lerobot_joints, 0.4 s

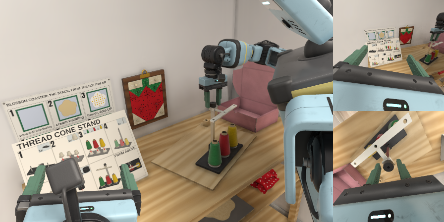R joints 116 60 -85 121 -82 97 -80, 411 -269 262, -1 1 -100, 63 78 0, 44. L joints 13 51 50 118 118 -67 130, 406 425 418, 72 -69 -7, -68 -68 -27, 110. Torso joints 451. Base. Camera 155 604 633, 45 -80 -40, -89 -46 -8
{"right_j1.pos": 116.2, "right_j2.pos": 59.7, "right_j3.pos": -84.5, "right_j4.pos": 120.9, "right_j5.pos": -82.3, "right_j6.pos": 96.9, "right_j7.pos": -79.6, "right_grip.pos": 40, "left_j1.pos": 13.0, "left_j2.pos": 51.0, "left_j3.pos": 50.0, "left_j4.pos": 118.3, "left_j5.pos": 117.5, "left_j6.pos": -66.7, "left_j7.pos": 130.3, "left_grip.pos": 100, "t1.pos": 451.5, "forward.pos": 0.0, "left.pos": 0.0, "turn_left.pos": 0.0}

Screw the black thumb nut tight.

{"right_j1.pos": 115.4, "right_j2.pos": 59.7, "right_j3.pos": -83.3, "right_j4.pos": 121.1, "right_j5.pos": -82.7, "right_j6.pos": 97.5, "right_j7.pos": -129.6, "right_grip.pos": 40, "left_j1.pos": 13.1, "left_j2.pos": 51.1, "left_j3.pos": 50.1, "left_j4.pos": 118.3, "left_j5.pos": 117.6, "left_j6.pos": -66.7, "left_j7.pos": 130.4, "left_grip.pos": 100, "t1.pos": 450.9, "forward.pos": 0.0, "left.pos": 0.0, "turn_left.pos": 0.0}
